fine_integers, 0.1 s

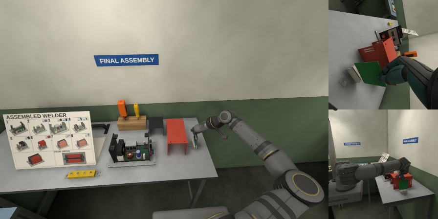R 527 -67 113, 43 -2 -90, 0 100 -2, 0, tips 13 36 105, 18 46 105, 4 45 106. Base. Camera 25 152 713, 77 -5 -64, -7 -100 0
52708,-6672,11300,-45,26996,-269,0,1325,3576,10496,1768,4579,10530,371,4499,10575,0,0,0

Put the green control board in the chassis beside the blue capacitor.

52640,-6669,11730,-45,27004,-264,0,1425,5077,9896,1669,3679,10130,396,3870,10269,2,12,1
